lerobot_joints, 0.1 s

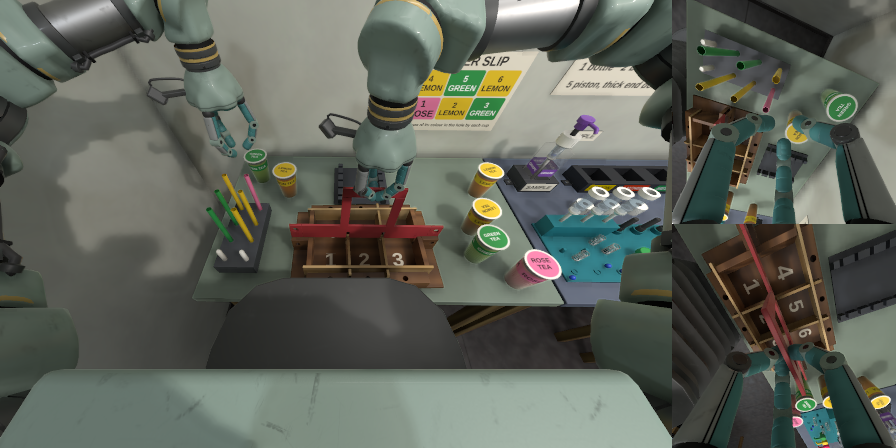R joints 117 25 -97 118 -100 102 -71, 392 -72 202, 3 -2 -100, 63 -77 3, 0, tips 0 -6 145, 9 7 146, -6 1 145. L joints 107 38 -90 90 -121 126 59, 523 218 215, -1 0 -100, 64 77 -1, 24, tips 0 20 147, 18 -10 146, -17 -10 147. Torso joints 244. Base. Head 0 54. Camera 99 1 510, 58 0 -81, 0 -100 0
{"right_j1.pos": 116.6, "right_j2.pos": 25.4, "right_j3.pos": -96.8, "right_j4.pos": 117.6, "right_j5.pos": -100.3, "right_j6.pos": 101.8, "right_j7.pos": -71.4, "right_grip.pos": 0, "right_thumb_x.pos": 0.0, "right_thumb_y.pos": -5.9, "right_thumb_z.pos": 145.2, "right_index_x.pos": 8.7, "right_index_y.pos": 7.3, "right_index_z.pos": 145.9, "right_middle_x.pos": -6.2, "right_middle_y.pos": 1.2, "right_middle_z.pos": 145.3, "left_j1.pos": 106.6, "left_j2.pos": 38.0, "left_j3.pos": -89.5, "left_j4.pos": 90.0, "left_j5.pos": -120.7, "left_j6.pos": 125.6, "left_j7.pos": 59.2, "left_grip.pos": 17, "left_thumb_x.pos": 0.0, "left_thumb_y.pos": 20.0, "left_thumb_z.pos": 146.9, "left_index_x.pos": 17.7, "left_index_y.pos": -10.2, "left_index_z.pos": 146.4, "left_middle_x.pos": -17.4, "left_middle_y.pos": -10.2, "left_middle_z.pos": 146.6, "t1.pos": 243.8, "forward.pos": 0.0, "left.pos": 0.0, "turn_left.pos": 0.0, "pan.pos": 0.0, "tilt.pos": 54.0}

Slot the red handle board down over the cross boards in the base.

{"right_j1.pos": 116.6, "right_j2.pos": 25.5, "right_j3.pos": -96.5, "right_j4.pos": 118.8, "right_j5.pos": -100.3, "right_j6.pos": 101.7, "right_j7.pos": -70.3, "right_grip.pos": 28, "right_thumb_x.pos": 0.0, "right_thumb_y.pos": 21.6, "right_thumb_z.pos": 124.4, "right_index_x.pos": -26.0, "right_index_y.pos": -14.5, "right_index_z.pos": 112.4, "right_middle_x.pos": 27.7, "right_middle_y.pos": -16.3, "right_middle_z.pos": 111.6, "left_j1.pos": 106.5, "left_j2.pos": 38.0, "left_j3.pos": -89.6, "left_j4.pos": 89.9, "left_j5.pos": -120.7, "left_j6.pos": 125.6, "left_j7.pos": 59.1, "left_grip.pos": 17, "left_thumb_x.pos": 0.0, "left_thumb_y.pos": 20.0, "left_thumb_z.pos": 147.0, "left_index_x.pos": 17.4, "left_index_y.pos": -10.1, "left_index_z.pos": 147.1, "left_middle_x.pos": -17.4, "left_middle_y.pos": -10.5, "left_middle_z.pos": 146.6, "t1.pos": 243.7, "forward.pos": 0.0, "left.pos": -0.1, "turn_left.pos": 0.0, "pan.pos": 0.0, "tilt.pos": 54.0}
